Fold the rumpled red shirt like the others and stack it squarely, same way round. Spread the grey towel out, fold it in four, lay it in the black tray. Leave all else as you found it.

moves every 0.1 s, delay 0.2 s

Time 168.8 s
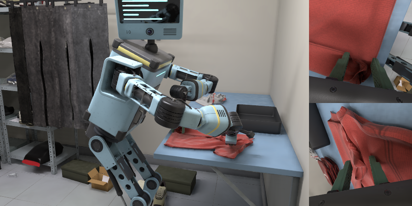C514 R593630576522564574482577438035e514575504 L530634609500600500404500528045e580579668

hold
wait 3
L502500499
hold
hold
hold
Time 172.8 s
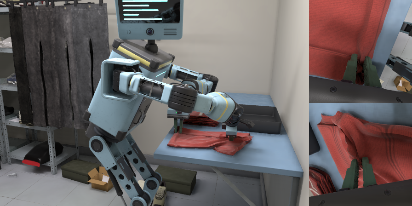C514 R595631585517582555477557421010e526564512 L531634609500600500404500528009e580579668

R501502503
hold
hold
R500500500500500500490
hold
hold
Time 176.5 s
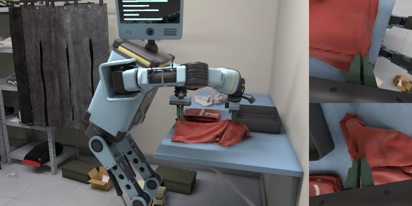C514 R601616602508597525472526408005e542546537 L534620622497600492404499529004e584573685

hold
hold
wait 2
R500503498 L500502498
R499506496499500500500 L500505497501500499500
R498510494498500501500e500501500 L499508496502500499500
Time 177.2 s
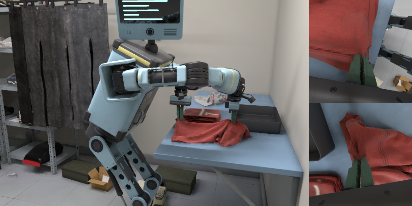C514 R601616602508597524472526407005e542546537 L534620622497600492404499529004e584573685

R498513492497500501500e500500501 L499510495502500499500
R498514492497500501500 L499511495502499499500
R497514492498500501500 L499510495502499499500
R497514492498500501500 L499510495503500499500
R498513491497500501500 L499510495503500499500
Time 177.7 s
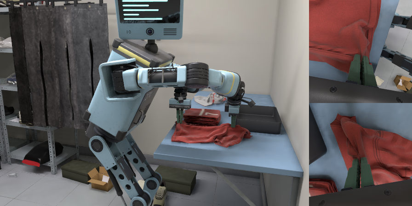C514 R599622598506598521472521406005e542547537 L533625619499600496404500528004e583575680

R498511493 L499508496502500499500
R498508496498500500500 L499506497501500499500
R499504498
hold
hold
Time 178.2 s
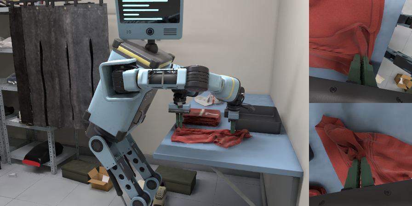C514 R598628595505598517472518406005e542549536 L533630617501600500404501529004e582577676

R500501500500500500515 L500500500500500500514
R500501500500500500509 L500500500500500500509
R500500499
hold
R500500500500500500513 L500500500500500500513
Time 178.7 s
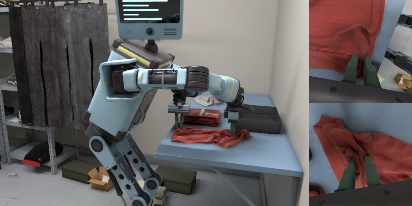C514 R598628594505598517472518406014e542549536 L533630617501600500404501529013e582577676

hold
hold
hold
R500500500500500500514 L500500500500500500514
hold
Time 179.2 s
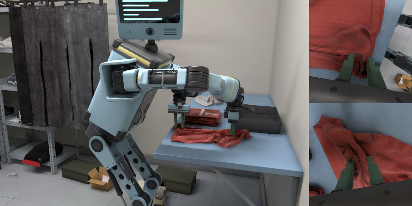C514 R598628594505598517472518406027e542549536 L533630617501600500404501529026e582577676

hold
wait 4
R499492499500500500503 L501492500500500500503
R498483498499500501508 L501483500500500500508e503487498
R497473497498500501500 L501475501
R494468497498499501507e496477498 L501471502501500501505
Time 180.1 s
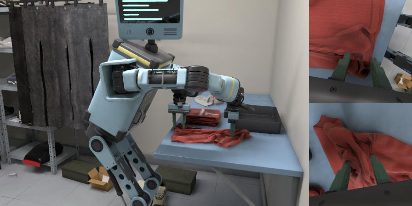C514 R598627594505598517472517406044e542549536 L533629617501600500404501529041e582576676

R492468495498499501500 L503473503
R491471494497500501509 L503478503500500500504
R489472493497499501500 L504480503500499500500
R486473492497498501508 L505481504500499500504
R484474491498498502500 L505482505500499500500
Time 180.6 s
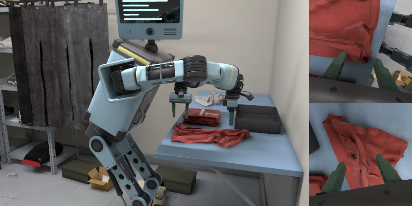C514 R594610592503599512472513405065e538536533 L534614618500600500404500528057e584566677

R481474490498497502508 L505483506500498500504
R479475489498496502500e487481489 L506484507500497500500
R477476489497496502509 L506485508500497500504
R474477488497495503500 L507486509501497500500
R472478487498494503508 L508488510501496500505e502484514
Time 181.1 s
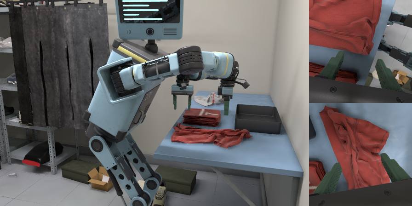C514 R584595586500600508478508403087e531526526 L537604622500600500403500525069e585561681

R470479486498494503500 L508490510500496500500e501484516
R468481485498494503508 L509491511500496500504
R466482485498493504500 L510492512500495500500
R465485484498493504504 L509495512500495500500
R471488486498494503500e481492486 L508498510500496500500
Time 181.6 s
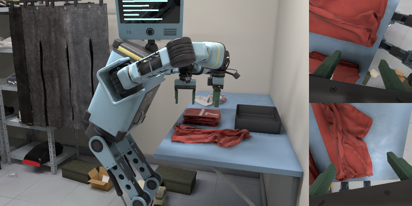C514 R567584579495600503489503401106e521521517 L542598627500600500402500517078e586555690

R478492490499495502500 L506499508500497500500
R488496495
L501500501500500500503
L501500500
hold
